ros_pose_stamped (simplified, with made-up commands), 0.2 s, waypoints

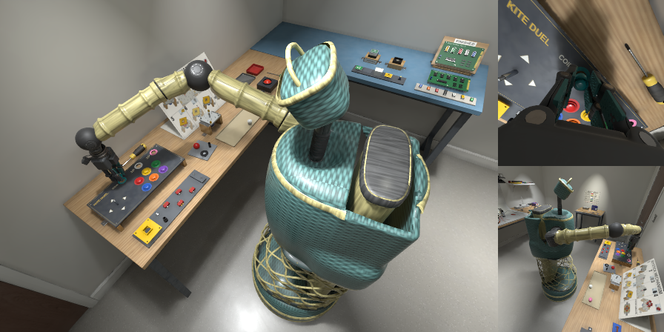R 866 137 95, 0 0 -100, 33 -94 0, 24. Base. Camera 28 513 980, 27 -55 -79, -93 -37 -5
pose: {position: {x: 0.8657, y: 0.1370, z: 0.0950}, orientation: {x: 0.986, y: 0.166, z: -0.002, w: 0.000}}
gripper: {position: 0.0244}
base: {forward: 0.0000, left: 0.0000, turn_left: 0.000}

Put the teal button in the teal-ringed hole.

pose: {position: {x: 0.8659, y: 0.1369, z: 0.0897}, orientation: {x: 0.986, y: 0.166, z: -0.002, w: 0.001}}
gripper: {position: 0.0000}
